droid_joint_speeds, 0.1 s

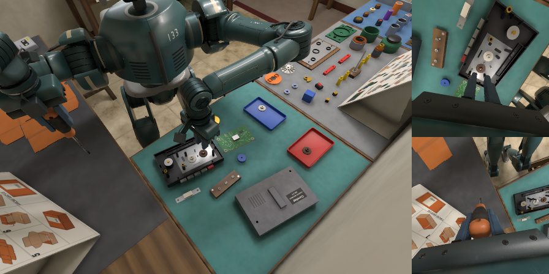R joints 133 70 -91 121 -54 116 -123, 291 -295 250, -3 0 -100, -3 100 0, 32. L joints 104 22 -96 108 -78 86 16, 386 32 82, 0 0 -100, -93 -36 0, 17. Torso joints 264. Base. Camera 756 -77 676, -53 18 -83, 39 92 -5

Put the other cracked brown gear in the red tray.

[0.00, -0.01, 0.00, -0.01, 0.00, 0.00, 0.00, 1.00, -0.15, 0.01, -0.12, 0.05, -0.19, -0.14, 0.04, 0.85, -0.001, 0.000, 0.000, 0.00]
